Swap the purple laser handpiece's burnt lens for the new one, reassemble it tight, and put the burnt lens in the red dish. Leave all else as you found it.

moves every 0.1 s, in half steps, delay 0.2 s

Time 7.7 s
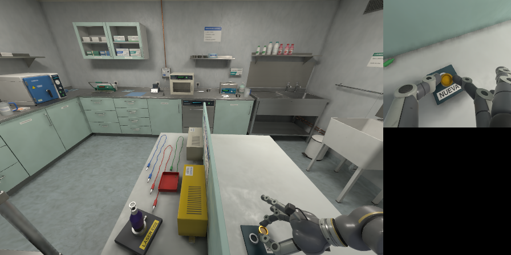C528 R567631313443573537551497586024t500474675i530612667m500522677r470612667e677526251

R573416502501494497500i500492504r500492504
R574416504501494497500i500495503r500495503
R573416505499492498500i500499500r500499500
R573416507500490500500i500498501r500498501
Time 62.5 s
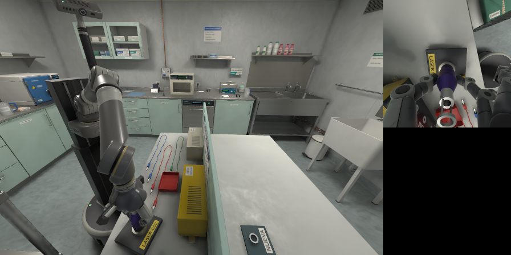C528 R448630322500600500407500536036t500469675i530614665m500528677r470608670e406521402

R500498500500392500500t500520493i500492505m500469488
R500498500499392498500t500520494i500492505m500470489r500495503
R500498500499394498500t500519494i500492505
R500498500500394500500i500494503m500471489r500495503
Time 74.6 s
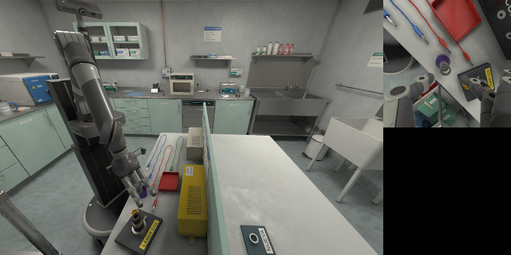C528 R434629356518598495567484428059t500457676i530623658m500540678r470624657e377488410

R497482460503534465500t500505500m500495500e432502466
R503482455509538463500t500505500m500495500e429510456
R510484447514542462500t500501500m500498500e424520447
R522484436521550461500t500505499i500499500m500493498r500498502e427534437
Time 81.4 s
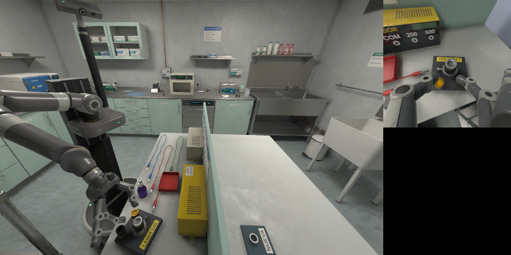C528 R437632332567568471462498408041t500467676i530625657m500531678r470620661e307535369

R502506503e503504498
Re504500499
Re500500500
hold
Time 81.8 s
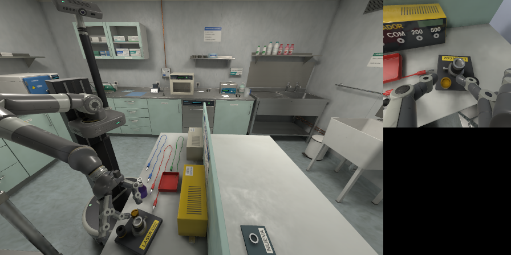C528 R439634335567568471463497407041t500467676i530625657m500531678r470620661e307538368

hold
hold
R500516503
R498534504502498499500t500503500m500497500e492534493
R498540501t500503499i500499501m500495499r500504497e494544492
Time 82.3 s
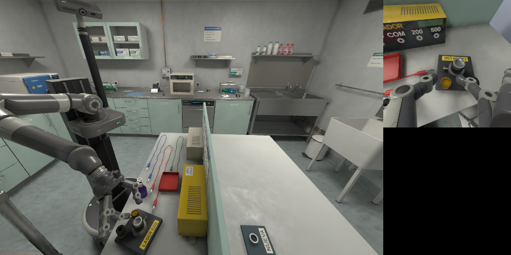C528 R439634335567569471463497407041t500467676i530625657m500531678r470620661e307538368

R499536498500500500500t500503500i500500499m500497500r500504496e497544492
R500524500t500505500m500495500r500504496e496530495
R500510500e499512498
R498502501t500504500i500503497m500495500e500504500
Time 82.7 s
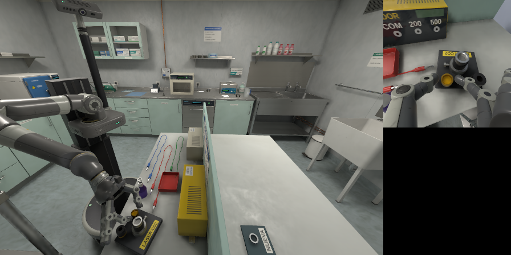C528 R438642335567569473464498407035t500469675i530624657m500528678r470622659e306546367

Rt500501500m500499500e500502500
Rt500503499i500504497m500495498r500499501
Rt500506498i500500499m500490496r500494505
R500496500t500509497i500495504m500486495r500493506
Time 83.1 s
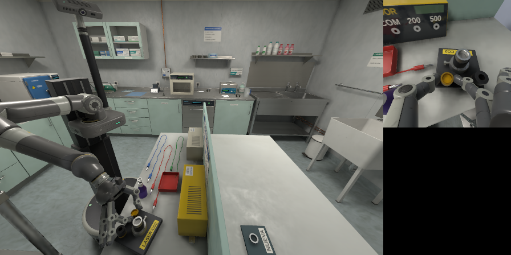C528 R438643335567568472464498407028t500473676i530620661m500524678r470625657e306548366

R499480498500498500500i500492506r500492506
R498460494499496498500i500492506r500492506
R495442481498486491500i500492506r500492506
R495436471498478487500i500492505m500488497r500492505
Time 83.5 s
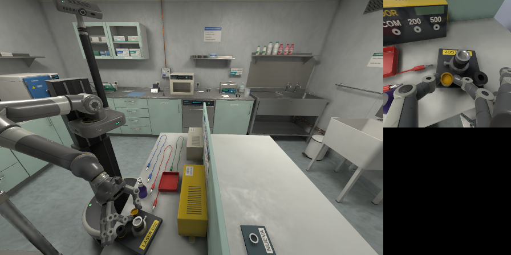C528 R438641335568568473464498407024t500474675i530617663m500522677r470618662e306546367

R508450464497480492500i500492505r500492505
R523470465501486502500i500492505r500492505
R533478465502490506500t500509498i500492505m500488496r500492505
R533484470500492507500i500493504r500492505
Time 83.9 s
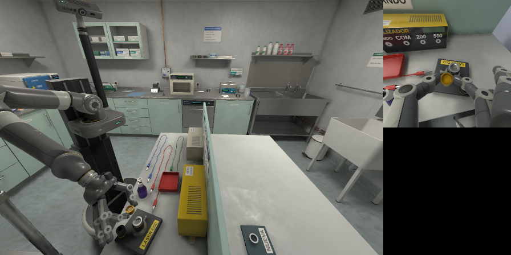C528 R438629330575564480476498403024t500474675i530607670m500522677r470608669e313526371

R527500479500496507500i500496502r500492504
R520508487500500507500
R512508493i500498500
hold
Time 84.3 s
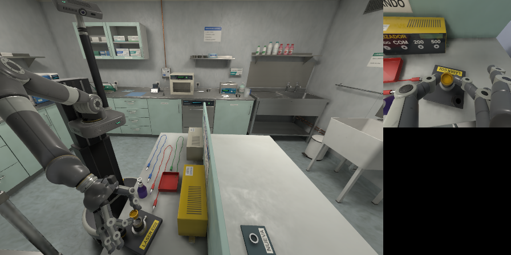C528 R445627324573567486482498402024t500474676i530599675m500522677r470599675e336512375

Ri500497501r500498501
R500500500
hold
hold
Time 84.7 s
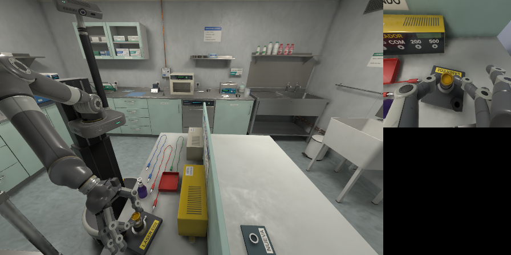C528 R446628323571569485482498402024t500474676i530597675m500522677r470596676e340512375

hold
hold
R501504502
R501508502
R500510500
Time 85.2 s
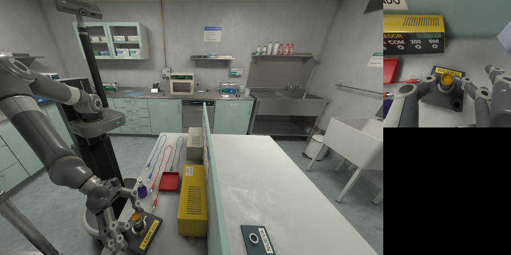C528 R447628323571569485482498402024t500474676i530595676m500522677r470594677e340512375

R499510498
R500510500
R500508500
R500508500
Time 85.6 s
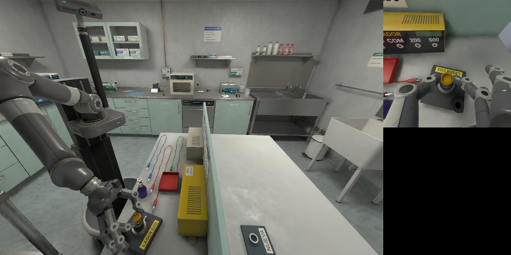C528 R447630323571569485482498402024t500474676i530595676m500522677r470594677e339514374

R500508500
R500506500
R500502500498498501500
hold
